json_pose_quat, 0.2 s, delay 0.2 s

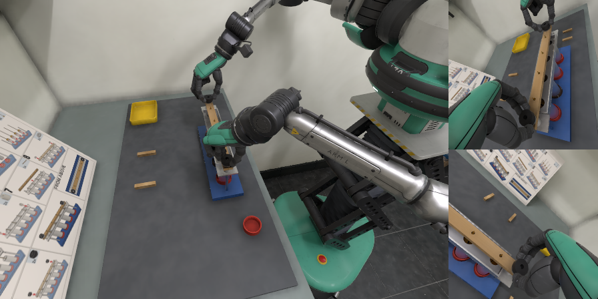R 535 -227 159, 0 -1 -100, 99 11 0, 22, tips 15 29 124, 24 65 125, 6 66 125, -10 42 56, -22 41 51. L 537 52 160, 1 -2 -100, -59 81 -2, 22, tips 14 -28 124, 23 -65 125, 6 -65 124, -10 -42 56, -22 -42 51. Base. Camera 619 401 551, -15 -69 -71, -98 21 0
{"right": {"position": [0.535, -0.227, 0.159], "rotation": [0.003, 0.667, 0.745, -0.001], "gripper": 0.022, "thumb": [0.015, 0.029, 0.124], "index": [0.024, 0.065, 0.125], "middle": [0.006, 0.066, 0.125], "ring": [-0.010, 0.042, 0.056], "little": [-0.022, 0.041, 0.051]}, "left": {"position": [0.537, 0.052, 0.160], "rotation": [0.003, -0.310, 0.951, -0.009], "gripper": 0.022, "thumb": [0.014, -0.028, 0.124], "index": [0.023, -0.065, 0.125], "middle": [0.006, -0.065, 0.124], "ring": [-0.010, -0.042, 0.056], "little": [-0.022, -0.042, 0.051]}, "base": [0.000, 0.000, 0.000]}

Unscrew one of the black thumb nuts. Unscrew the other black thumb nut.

{"right": {"position": [0.536, -0.227, 0.158], "rotation": [0.000, 0.494, 0.870, -0.002], "gripper": 0.007, "thumb": [0.015, 0.043, 0.120], "index": [0.023, 0.059, 0.124], "middle": [0.006, 0.059, 0.123], "ring": [-0.010, 0.043, 0.056], "little": [-0.021, 0.042, 0.051]}, "left": {"position": [0.538, 0.050, 0.160], "rotation": [-0.002, -0.505, 0.863, -0.007], "gripper": 0.007, "thumb": [0.018, -0.043, 0.120], "index": [0.023, -0.059, 0.123], "middle": [0.006, -0.061, 0.122], "ring": [-0.010, -0.043, 0.055], "little": [-0.021, -0.042, 0.051]}}
